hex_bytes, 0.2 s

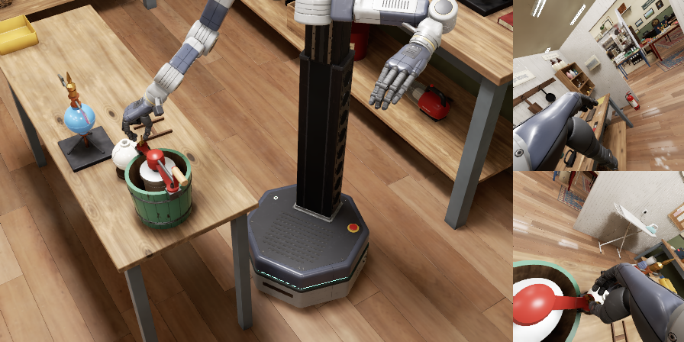R -394 1365 1533, 0 100 1, -100 0 -3, 17, tips 16 31 124, 23 63 125, 7 63 125, -10 40 66, -22 39 59. L 275 967 1198, -30 88 -36, 56 47 69, 96, tips 15 12 123, 21 -106 124, 4 -106 125, -13 -107 122, -28 -104 102. Base. Camera 1606, -2 71 71, 100 2 0

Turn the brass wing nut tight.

7FC7E87FD8017FC2B3D1B800800800800800800800800800800800800800800800800800800800800800000800800800800800800800800800800800800800800800800800800
